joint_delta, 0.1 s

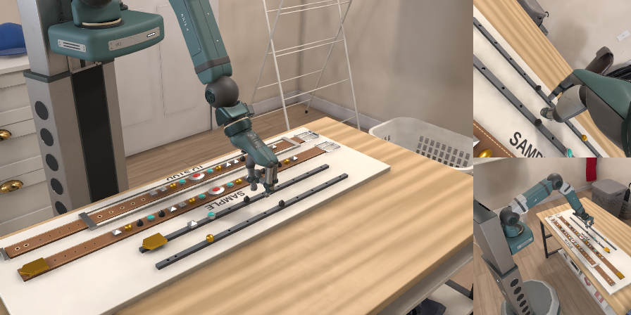R joints 14 63 88 -9 -4, 684 -138 786, 0 -4 -100, 98 -18 1, 12, tips 15 28 125, 15 66 126, 6 44 74. Torso joints 682. Base. Camera 1165 -978 1382, -48 74 -47, 84 55 0

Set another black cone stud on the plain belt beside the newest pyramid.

R480537416547525501t500499500i501501500m500500500
